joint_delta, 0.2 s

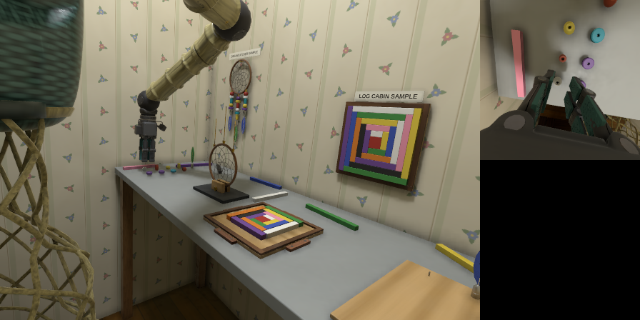R joints 91 -7 58 86 -85 -58 -67, 606 280 71, -2 0 -100, -38 -92 0, 30. Torso joints 781. Camera -91 -620 289, 83 52 -18, 54 -84 8

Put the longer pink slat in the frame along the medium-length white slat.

R465447515398512478392500 T499
